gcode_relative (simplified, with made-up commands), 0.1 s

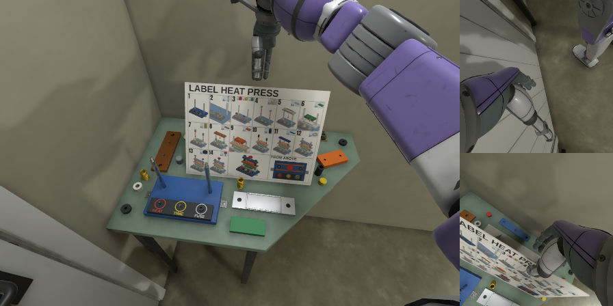R 605 -265 1093, -44 20 -88, 80 -36 -48, 39, tips 15 20 124, 21 74 126, 4 74 126, -12 74 122. L -34 331 491, -62 18 -76, -78 -7 62, 96, tips 15 12 123, 21 -106 124, 4 -106 125, -13 -107 122. Base. Head -18 50. Camera 103 -23 1409, 61 -20 -77, -31 -95 0

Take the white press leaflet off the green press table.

T1 G91 G1 X-3.4 Y0.7 Z-7.5 A0.0 B0.0 C0.0 S32.4
T1 M100 (thumb) -1.0 -5.6 1.0
T1 M100 (index) 0.0 2.4 1.0
T1 M100 (middle) 0.0 0.4 1.0
